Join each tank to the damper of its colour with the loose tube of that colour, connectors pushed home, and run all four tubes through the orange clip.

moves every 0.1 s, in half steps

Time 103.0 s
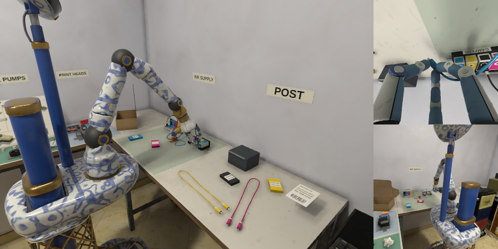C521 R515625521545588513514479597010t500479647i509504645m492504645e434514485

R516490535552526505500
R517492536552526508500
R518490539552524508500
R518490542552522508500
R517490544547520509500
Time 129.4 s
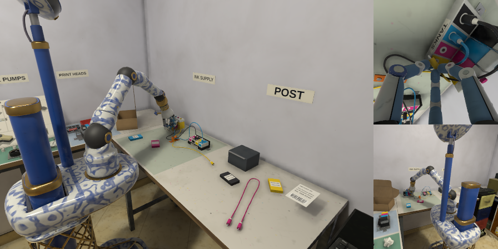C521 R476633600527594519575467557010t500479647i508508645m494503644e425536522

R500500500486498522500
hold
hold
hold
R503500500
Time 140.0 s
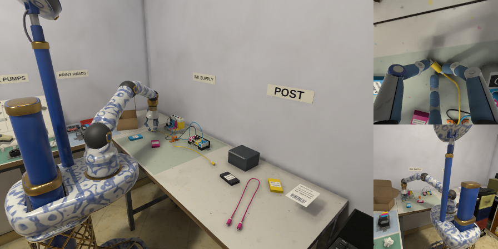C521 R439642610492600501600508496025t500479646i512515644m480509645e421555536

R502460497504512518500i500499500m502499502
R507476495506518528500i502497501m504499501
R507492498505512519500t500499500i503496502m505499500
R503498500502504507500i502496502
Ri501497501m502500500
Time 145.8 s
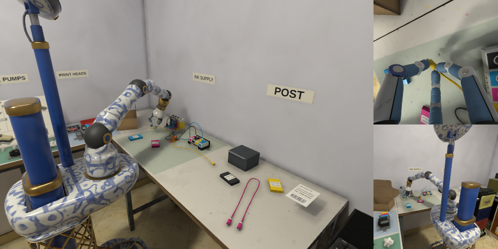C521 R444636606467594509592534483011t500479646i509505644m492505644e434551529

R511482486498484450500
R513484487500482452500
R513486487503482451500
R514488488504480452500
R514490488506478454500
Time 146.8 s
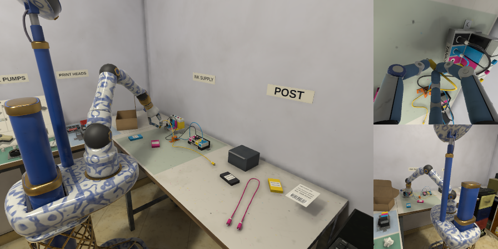C521 R455630600543588522586453519011t500479646i509505644m492505644e403532522

R532498492510466462500
R536500493508466463500
R542500492506466467500
R554500499504472475500
R563504504503482487500
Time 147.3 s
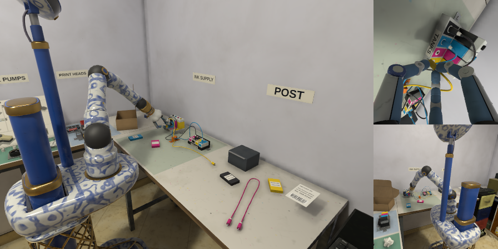C521 R467629599557570542559429538011t500479646i509505644m492505644e390534522

R562508508502492494500
R551506509
R528504507
hold
hold
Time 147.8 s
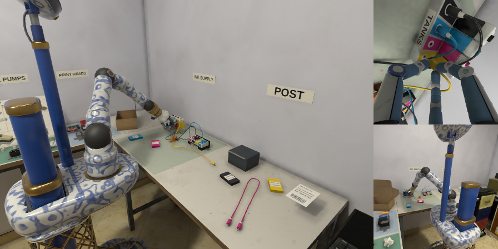C521 R477630600558569545556427540011t500479646i509505644m492505644e396537526

hold
R491500495
R482502491
R477502490
R480504490
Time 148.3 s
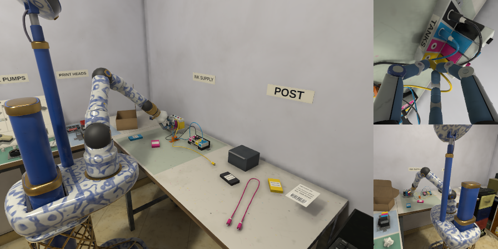C521 R474630599558568545556427540011t500479646i509505644m492505644e392537525

R489502491
hold
hold
hold
R496504505503500492500
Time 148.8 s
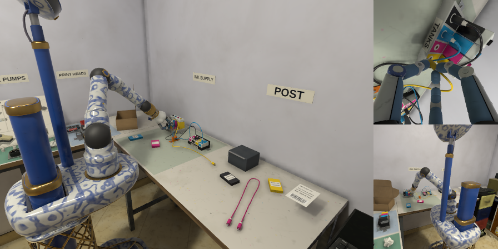C521 R473631598558568545556427539011t500479646i509505644m492505644e390537525

R494508508507500485500
R494508511508500483500
R501504508507500488500
R509502505505500494500
R513500503502500497500
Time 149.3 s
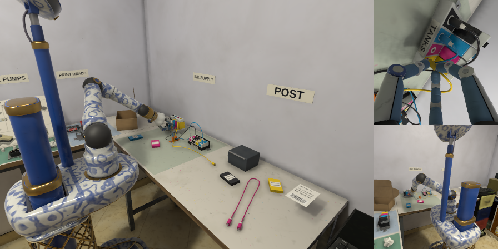C521 R473632600564559548548419535011t500479646i509505644m492505644e377550529

R517500501
R518500499
R516500500
R513500500
hold
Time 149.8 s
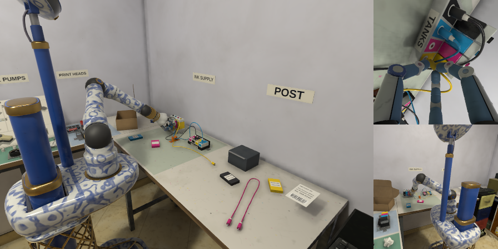C521 R477632600565559548547419535011t500479646i509505644m492505644e380550531

hold
hold
R501500498
R503502500
R503506500
R500508500498498499500
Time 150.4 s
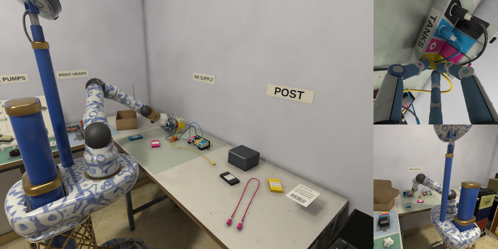C521 R477633600565559549547419536011t500479646i509505644m492505644e380551531

R500508500
R500508500500500500500
hold
R500504500
hold
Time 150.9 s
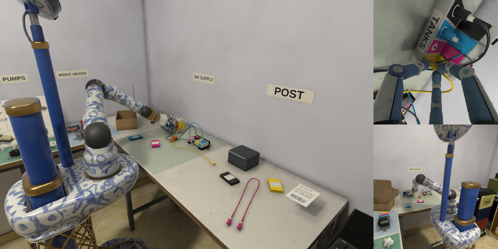C521 R477634600565559549547419536012t500479646i509507644m492507644e379552532

hold
R498504499
R498506496498500503500
R500508497490500513500
R501506498482502524500
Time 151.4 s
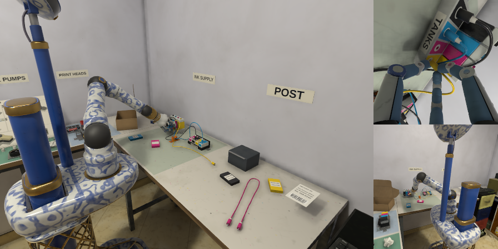C521 R477635600561564546551424539014t500479646i509508644m492508645e384548531

R504502501477500530500
R505496504477498530500
R503494505477498530500
R502494504477500530500
R502496501478500531500
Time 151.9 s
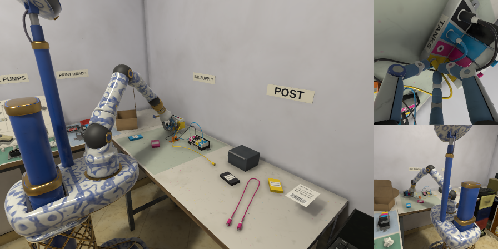C521 R477634600542586530568448552014t500479646i509509645m492508645e421533521

R502498501477500533500
R503498500477500533500
R503500500479498530500
R500502500487498520500e542530505
hold
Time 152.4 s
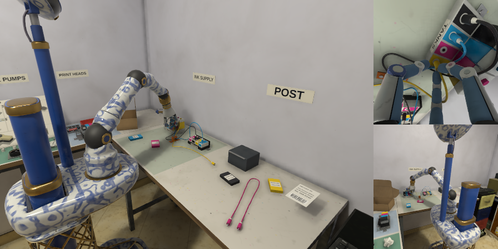C521 R477633600522596516577473558015t500479646i509509645m491508645e437539520

R498506499498500503500
hold
hold
R498508499
R496510499
R497516500
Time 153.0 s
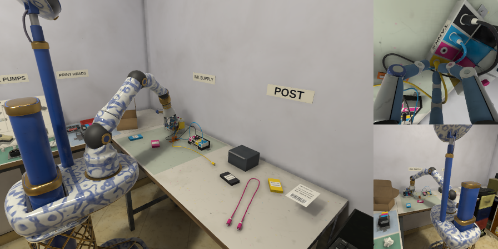C521 R476633600521596516577473558014t500479646i509508645m491508645e438540520

R499522502
hold
hold
R498516499
R498514499
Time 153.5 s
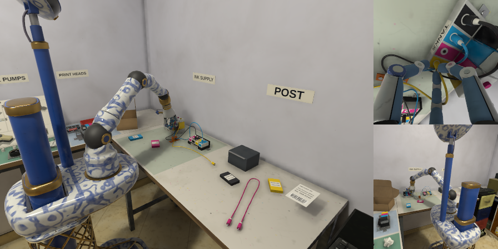C521 R477634600522596516577473558014t500479646i509508645m491508645e438540520

R498512499
R498502499
R498492499
R498492499
hold
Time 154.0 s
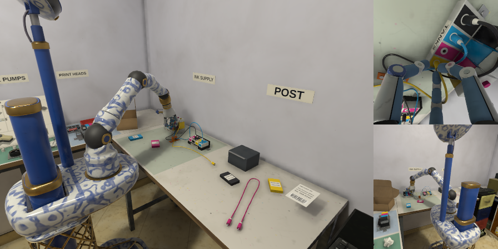C521 R477634600521597515577474558014t500479646i509508645m491508645e438540520

Ri485496492
Ri484495491
Ri502502499m496503499
R498496499i510506499m490506499
Rm490506498
Ri509505500m492504500
Ri502499502m499499502
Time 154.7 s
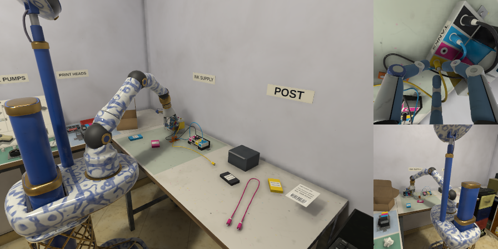C521 R476633600521597515577474558027t500479646i517513644m482513644e438540520

Ri498497502m503496502
Ri497496502m504496502
Ri497497501m503497501
hold
hold
hold
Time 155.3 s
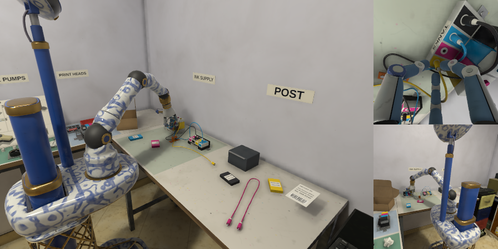C521 R476633600521597515577474558022t500479646i515509646m485509647e438540520

R483482486
R468464470
R477444449496498502500
R499440433493496505500
R523462412489494507500
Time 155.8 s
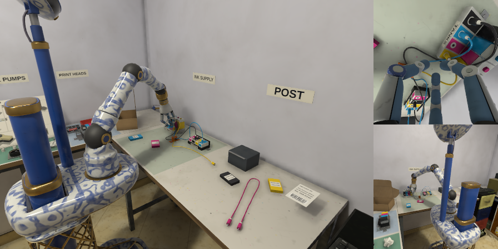C521 R472623590519597514576476560021t500479646i515509646m485509647e435529511

R538488396488494509500
R545504390485492509500
R546506389484492510500
R547506387484492510500
R546506389484490510500
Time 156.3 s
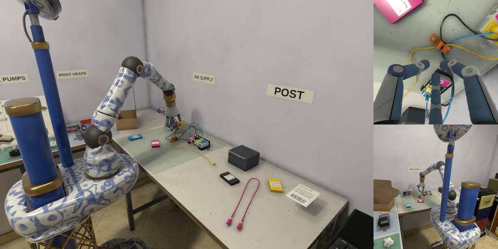C521 R483623561510599504573490567021t500479646i515509646m485509647e440522496

R548506390483490509500
R548508390481490511500
R545508390483490512500
R545506390483490512500
R546506389480490512500
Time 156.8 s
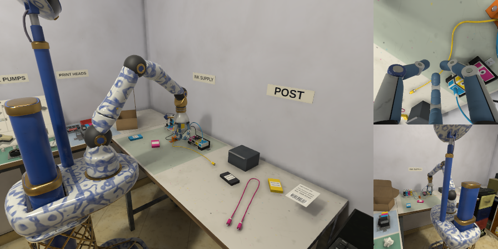C521 R494624530500599490566507575021t500479646i515509646m485509647e445520486

R546508389480490512500e532508472
R547508392481488511500
R546506389481488511500
R547506392480490512500
R547508392480490512500
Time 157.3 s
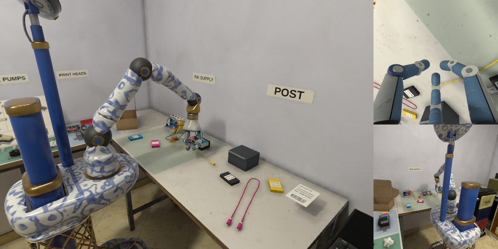C521 R506626500490596473556528578021t500479646i515509646m485509647e454523479

R545508390480488510500
R545506390480488510500
R545506390481490511500
R545508390481490511500
R544508392483488509500
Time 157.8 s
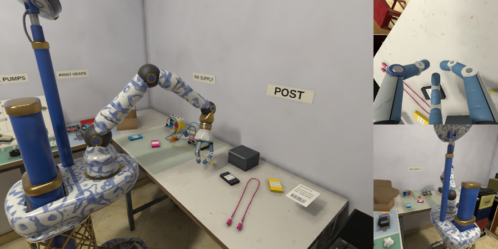C521 R517628469484588456544546577021t500479646i515509646m485509647e463529474

R544508392483488509500
R545508390483490509500
R547508392483490509500
R547508392484490508500
R545508390485490509500e534540466
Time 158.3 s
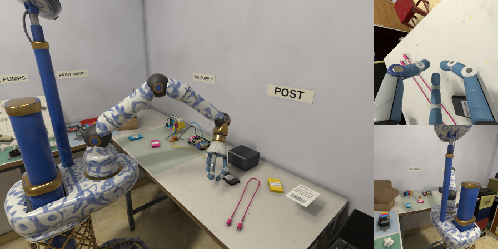C521 R529630439480579443531561573021t500479646i515509646m485509647e472538468

R545508390487490507500e534544463
R544508392487492507500e531546466
R538512403488492506500e529546469
R532518416490492503500
R517530442494496501500
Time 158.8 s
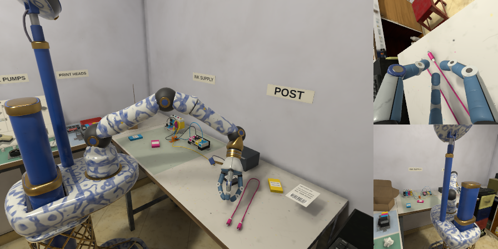C521 R539633411478571433521570568021t500479646i515509646m485509647e480551458

R505536468496498499500
R501524486
R500508497
hold
hold
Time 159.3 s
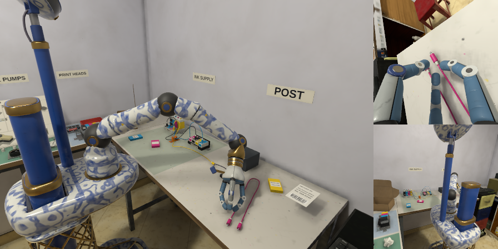C521 R539638407479570432521571567021t500479646i515509646m485509647e482554457

hold
hold
R500508484502506501500
R497518468503514500500
R497524465501512498500
R498524473500508500500
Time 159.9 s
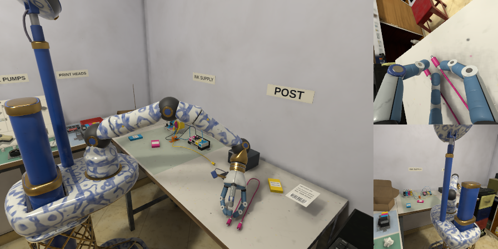C521 R539641402475571434526570566021t500479646i515509646m485509647e483558453

R500522487
R499522494
R500514500
Ri501504502m499504501
Ri502508503m499508502
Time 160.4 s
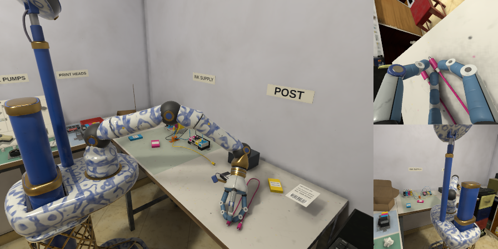C521 R539644400473571435527571566018t500479646i514505645m486505645e485562453

Ri502512504m498512503
Ri490503501m510503501
Ri480495490m520494490
Ri481495490m519494490
Ri488499494m512499493
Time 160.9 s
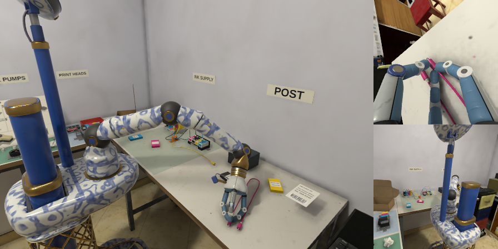C521 R539645400473571435527571566010t500479646i508502644m492502644e485562452

Ri489502496m511502495
hold
Rm511502496
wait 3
R497472500
R494446501501504498500
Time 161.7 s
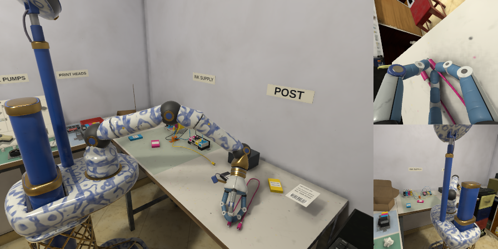C521 R539643400473571435526571566011t500479646i508504645m491504645e484560452

R489442501509520495500
R482454501519536492500
R480462500530540485500
R476468499534538479500
R472470501537538473500
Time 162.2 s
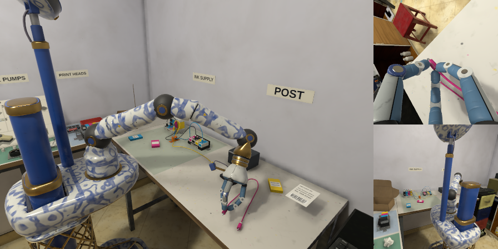C521 R534631401467585458552553567011t500479646i508504645m491504645e479552444

R470474502533538470500
R468472503527540473500
R464470507519544479500
R463468512509552492500
R462466513500556503500
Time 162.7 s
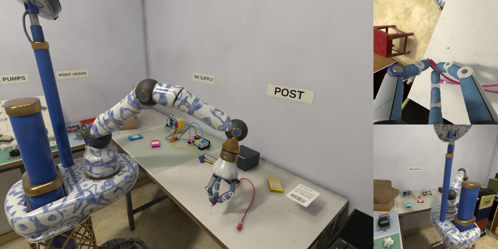C521 R525624404476596487585527546011t500479646i508504645m491505645e467537437

R459466514498558509500
R458466515499558512500
R459468514500556513500
R463468514500556516500
R461470518501556518500
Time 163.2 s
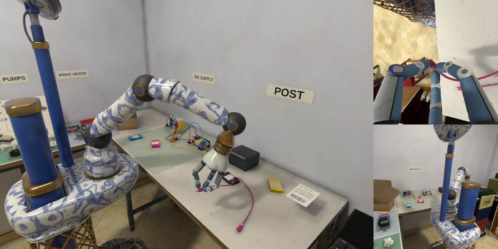C521 R514615408464593502593536497011t500479646i508504645m491505645e465534438

R461474520504556518500
R463476524506556518500
R466478527508554519500
R468480531509554517500
R469484534510556516500
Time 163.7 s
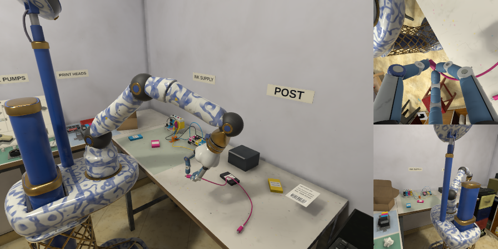C521 R504608416456586528573552455011t500479646i508504645m491505645e463532436

R469488539513556515500
R472492549513550513500e472478493
R468494574508532509500
R461496599503512502500
R460498613
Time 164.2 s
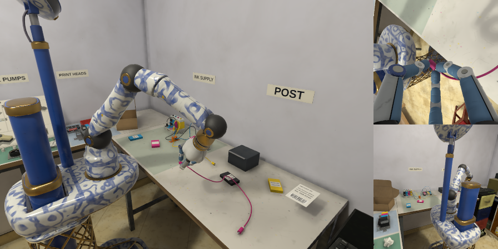C521 R496606434463579549548562437011t500479646i508504645m491505645e454524440

R460498613
R460498613
R461500614
R467500617
R473500619
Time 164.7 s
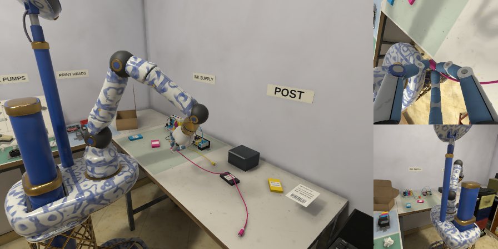C521 R486606465463579549548561437011t500479646i508504645m491505645e442514452

R486502621
R502502621
R517504618
R529506616
R536506617
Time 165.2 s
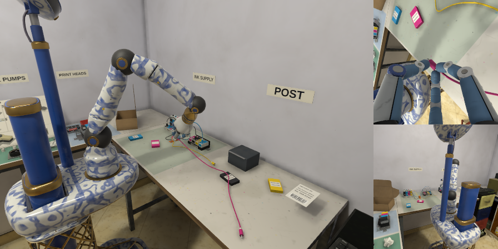C521 R488607497462579548548561437011t500479646i508504645m491505645e443514461

R539506616
R536510617
R529516616
R517528615504500498500
R501540612
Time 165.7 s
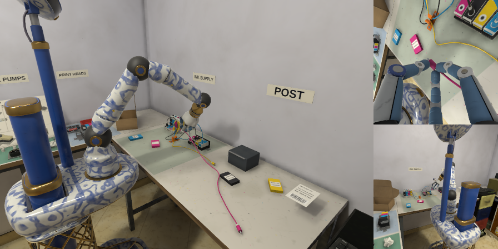C521 R496611528462579548548562438011t500479646i508504645m491505645e454522472

R484554605e528528539
R471562596498500496500e519526540
R463562583493500492500
R463556570489500489500
R468546554490500487500
